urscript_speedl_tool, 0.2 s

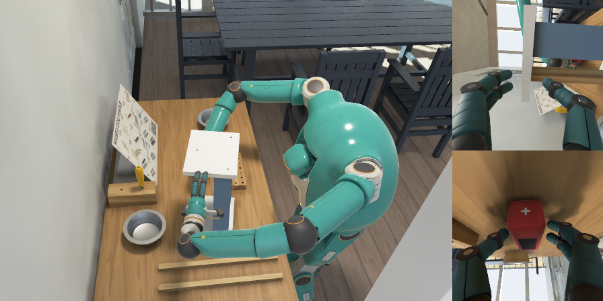R -62 1254 1257, -5 81 59, -100 0 -8, 62, tips 0 -40 145, 12 39 147, -12 39 146. L -44 915 825, 10 0 100, 0 100 0, 49, tips 0 33 145, 12 -33 147, -12 -32 147. Base. Camera 1283, 2 68 73, 100 -4 0

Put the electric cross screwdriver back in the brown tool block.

speedl(in_tool([-0.001, -0.001, 0.015, 0.00, 0.00, 0.00]), a=5) # right
rq_move(129) # right
set_thumb([0.000, 0.000, 0.000]) # right
set_index([0.000, 0.000, 0.000]) # right
set_middle([0.000, 0.000, 0.000]) # right
speedl(in_tool([0.000, 0.000, 0.000, 0.00, 0.00, 0.00]), a=5) # left
rq_move(156) # left
set_thumb([0.000, 0.000, 0.000]) # left
set_index([0.000, 0.000, 0.000]) # left
set_middle([0.000, 0.000, 0.000]) # left
set_base([0.000, 0.000, 0.00])
